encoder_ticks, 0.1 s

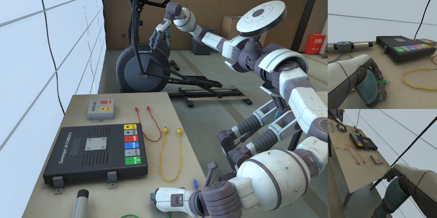R joints 126 82 -57 118 -80 81 -171, 603 -382 289, 0 0 -100, 87 50 0, 119, tips 21 -14 152, 30 130 154, 6 130 154. L joints 107 72 -75 61 134 -62 -24, 789 612 0, -10 -57 -82, -98 18 0, 0, tips 24 -43 132, 27 -70 135, 8 -53 89. Torso joints 270. Base. Camera 947 1106 635, -22 -85 -48, -97 22 5
3482,2982,1396,3394,1139,2974,106,119,21,-14,152,30,130,154,6,130,154,3263,2863,1190,2743,3570,1342,1770,0,24,-43,132,27,-70,135,8,-53,89,270,0,0,2048

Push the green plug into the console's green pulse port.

3482,2983,1396,3394,1139,2974,105,119,21,-14,152,30,130,154,6,130,155,3271,2866,1194,2748,3563,1335,1781,0,24,-48,131,28,-65,132,9,-53,86,270,0,0,2048
